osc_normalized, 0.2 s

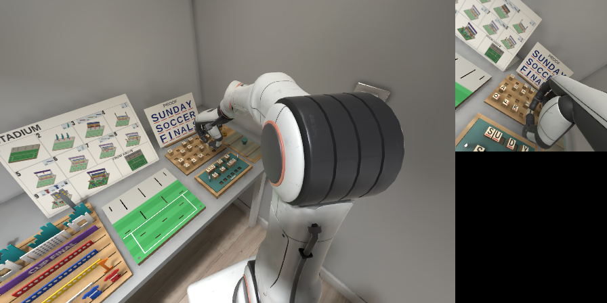R 600 -35 93, 1 1 -100, 93 37 1, 2, tips 25 49 155, 26 83 157, 9 63 89, -14 60 80, -31 59 72. Camera 17 125 637, 66 -27 -70, -38 -92 0

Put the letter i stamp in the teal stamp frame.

[-0.265, -0.028, -0.007, 0.000, 0.000, 0.000, 1.00, 0.000, 0.000, 0.000, 0.000, 0.000, 0.000, 0.000, 0.000, 0.000, 0.000, 0.000, 0.000, 0.000, 0.000, 0.000]
